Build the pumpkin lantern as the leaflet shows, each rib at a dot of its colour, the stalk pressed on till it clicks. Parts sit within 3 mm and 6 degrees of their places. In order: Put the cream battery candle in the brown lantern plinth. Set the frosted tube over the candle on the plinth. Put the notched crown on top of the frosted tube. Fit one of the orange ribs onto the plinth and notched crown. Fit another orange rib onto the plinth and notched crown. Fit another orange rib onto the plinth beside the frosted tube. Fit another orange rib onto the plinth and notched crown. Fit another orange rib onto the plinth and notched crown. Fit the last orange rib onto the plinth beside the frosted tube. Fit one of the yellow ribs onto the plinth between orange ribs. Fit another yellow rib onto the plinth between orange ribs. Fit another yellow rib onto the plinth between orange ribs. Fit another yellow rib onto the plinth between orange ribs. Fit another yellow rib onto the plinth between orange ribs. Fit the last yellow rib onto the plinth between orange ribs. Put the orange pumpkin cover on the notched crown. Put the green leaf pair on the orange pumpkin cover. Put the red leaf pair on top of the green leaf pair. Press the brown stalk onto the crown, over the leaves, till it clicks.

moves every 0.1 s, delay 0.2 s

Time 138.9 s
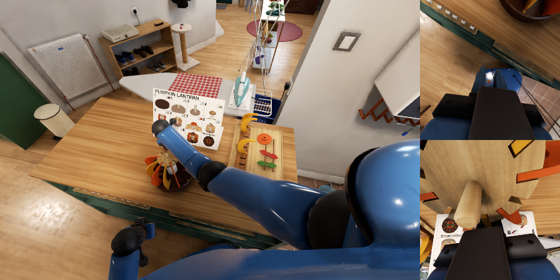C553 R450693382501597526400500505010e504624309 L438699288495593537599500515021e454644187

hold
hold
R500503500500500500512
hold
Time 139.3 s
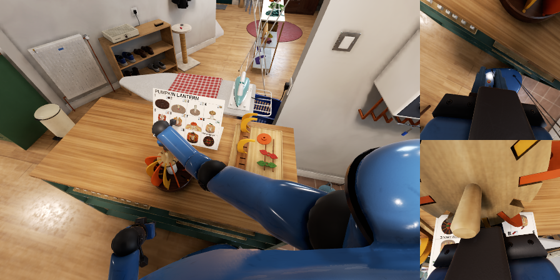C552 R450693382501597526400500505010e503623309 L438699288495593537599500515021e453644187

hold
hold
hold
hold
hold
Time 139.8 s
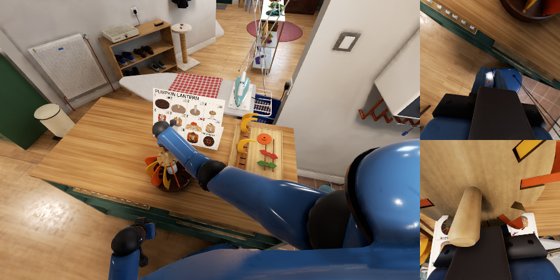C553 R450694382501597526400500505022e504623309 L438699288495593537599500515021e454644187

R500494501
R500488503
R501483507
R501480510
